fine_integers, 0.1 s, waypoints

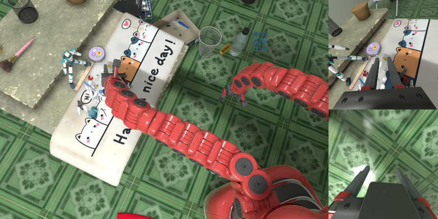R 613 -86 155, 0 0 -100, -26 -97 0, 80. L 850 403 380, 79 -6 -60, -24 -95 -22, 23. Camera 298 431 1361, 30 -16 -94, -37 -93 4
61321,-8612,15485,31135,-4084,-18,8000,84976,40292,37974,-26933,4831,-13523,2256

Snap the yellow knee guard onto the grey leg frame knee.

61312,-8519,15536,31138,-4081,-27,8000,86623,40588,36667,-28098,1786,-15142,2256
